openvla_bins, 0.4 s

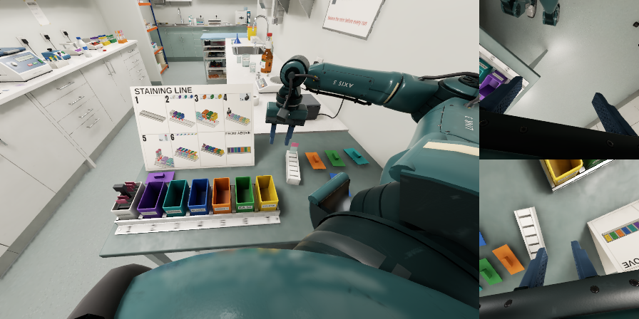R 133 -64 534, -1 73 69, -99 -11 9, 38. L -359 136 134, 0 71 70, -82 40 -40, 110. Base. Head -34 45. Camera 468, 0 -71 -70

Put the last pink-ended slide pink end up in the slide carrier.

179 110 158 127 134 132 89 128 128 128 128 128 128 255 128 128 128 128 128
